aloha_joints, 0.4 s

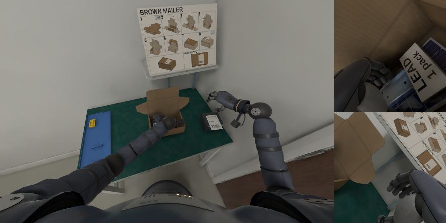R joints 6 30 6 114 61 -60 -38, 544 -256 996, 46 16 -87, 63 63 45, 50, tips 15 14 125, 21 79 126, 4 79 125, -12 80 122, -28 82 109. L joints 27 3 -52 78 -19 -86 58, 537 52 782, -2 26 -96, -98 -22 -4, 58, tips 16 -8 124, 21 -81 125, 4 -81 125, -12 -82 122, -27 -83 109. Torso joints 764. Base. Head 0 52. Camera 125 0 1468, 62 0 -79, 0 -100 0
[0.464, 0.044, -0.907, 1.356, -0.327, -1.497, 1.009, 0.60, 0.016, -0.008, 0.124, 0.021, -0.081, 0.125, 0.004, -0.081, 0.125, -0.012, -0.082, 0.122, -0.027, -0.083, 0.109, 0.107, 0.527, 0.101, 1.990, 1.063, -1.047, -0.665, 0.52, 0.015, 0.014, 0.125, 0.021, 0.079, 0.126, 0.004, 0.079, 0.125, -0.012, 0.080, 0.122, -0.028, 0.082, 0.109, 0.764, 0.000, 0.000, 0.000, 0.000, 0.908]

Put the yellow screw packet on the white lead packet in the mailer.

[0.464, 0.138, -0.855, 1.683, -0.233, -1.639, 0.898, 0.56, 0.015, -0.012, 0.124, 0.021, -0.081, 0.125, 0.004, -0.081, 0.125, -0.012, -0.082, 0.122, -0.027, -0.084, 0.109, 0.106, 0.526, 0.100, 1.991, 1.061, -1.047, -0.664, 0.52, 0.015, 0.014, 0.125, 0.021, 0.080, 0.126, 0.004, 0.079, 0.125, -0.012, 0.080, 0.122, -0.028, 0.082, 0.109, 0.764, 0.000, 0.000, 0.000, 0.001, 0.905]
